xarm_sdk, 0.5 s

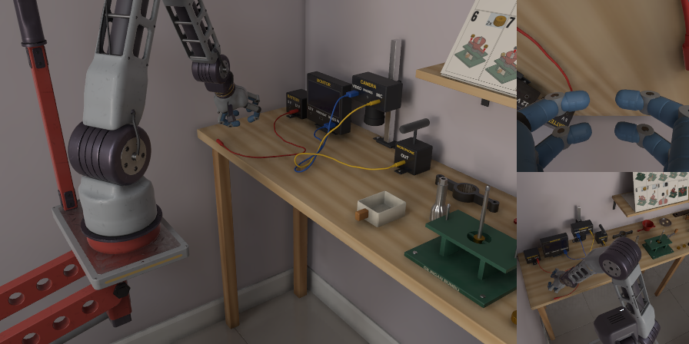R 790 279 68, 55 32 -77, -76 58 -30, 23, tips 19 -20 131, 18 20 131, -18 19 131, -18 -20 131. Base. Camera 38 -1042 655, 46 77 -45, 85 -53 -3
arm.set_servo_cartesian([789.5, 279.2, 67.5, -159.0, 34.2, -114.9])
arm.set_gripper_position(158)
arm.move_thumb(18.5, -19.5, 130.7)
arm.move_index(18.4, 19.9, 130.9)
arm.move_middle(-18.4, 19.4, 130.9)
arm.move_ring(-18.4, -19.7, 130.7)
base.move(0.0, 0.0, 0.0)

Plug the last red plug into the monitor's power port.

arm.set_servo_cartesian([729.5, 263.4, 65.2, -171.9, 9.2, -105.3])
arm.set_gripper_position(157)
arm.move_thumb(18.5, -19.7, 131.0)
arm.move_index(18.4, 19.8, 130.9)
arm.move_middle(-18.4, 19.1, 130.8)
arm.move_ring(-18.4, -19.6, 130.7)
base.move(0.2, 0.0, 0.0)
